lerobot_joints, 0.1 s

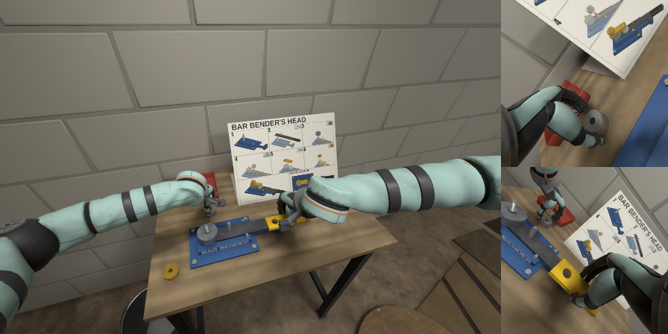R joints 97 61 -91 124 -149 73 -117, 480 -100 126, 0 0 -100, 97 26 0, 30, tips 13 19 105, 18 62 105, 4 62 105. L joints 70 46 -66 92 63 -80 90, 598 135 40, 0 0 -100, -100 1 0, 52, tips 13 -6 105, 18 -72 105, 3 -71 106. Torso joints 230. Base. Camera 160 -1 547, 79 -1 -61, -1 -100 0
{"right_j1.pos": 97.3, "right_j2.pos": 60.7, "right_j3.pos": -91.2, "right_j4.pos": 123.9, "right_j5.pos": -148.6, "right_j6.pos": 73.2, "right_j7.pos": -116.9, "right_grip.pos": 38, "right_thumb_x.pos": 13.4, "right_thumb_y.pos": 18.8, "right_thumb_z.pos": 104.7, "right_index_x.pos": 17.5, "right_index_y.pos": 61.6, "right_index_z.pos": 105.3, "right_middle_x.pos": 3.6, "right_middle_y.pos": 62.1, "right_middle_z.pos": 105.3, "left_j1.pos": 69.8, "left_j2.pos": 45.8, "left_j3.pos": -66.2, "left_j4.pos": 92.0, "left_j5.pos": 63.3, "left_j6.pos": -79.9, "left_j7.pos": 89.6, "left_grip.pos": 65, "left_thumb_x.pos": 13.2, "left_thumb_y.pos": -6.3, "left_thumb_z.pos": 105.0, "left_index_x.pos": 17.7, "left_index_y.pos": -71.6, "left_index_z.pos": 105.5, "left_middle_x.pos": 3.0, "left_middle_y.pos": -71.0, "left_middle_z.pos": 105.7, "t1.pos": 229.8, "forward.pos": 0.0, "left.pos": 0.0, "turn_left.pos": 0.0}

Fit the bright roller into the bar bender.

{"right_j1.pos": 97.4, "right_j2.pos": 60.8, "right_j3.pos": -91.2, "right_j4.pos": 124.0, "right_j5.pos": -148.5, "right_j6.pos": 73.2, "right_j7.pos": -117.0, "right_grip.pos": 20, "right_thumb_x.pos": 14.4, "right_thumb_y.pos": 41.8, "right_thumb_z.pos": 97.7, "right_index_x.pos": 17.1, "right_index_y.pos": 46.5, "right_index_z.pos": 101.3, "right_middle_x.pos": 3.7, "right_middle_y.pos": 54.2, "right_middle_z.pos": 103.2, "left_j1.pos": 68.0, "left_j2.pos": 44.6, "left_j3.pos": -66.8, "left_j4.pos": 90.6, "left_j5.pos": 60.4, "left_j6.pos": -77.9, "left_j7.pos": 89.4, "left_grip.pos": 42, "left_thumb_x.pos": 12.2, "left_thumb_y.pos": -16.3, "left_thumb_z.pos": 105.0, "left_index_x.pos": 17.7, "left_index_y.pos": -60.6, "left_index_z.pos": 105.5, "left_middle_x.pos": 3.0, "left_middle_y.pos": -60.0, "left_middle_z.pos": 105.7, "t1.pos": 229.9, "forward.pos": 0.2, "left.pos": 0.0, "turn_left.pos": 0.0}
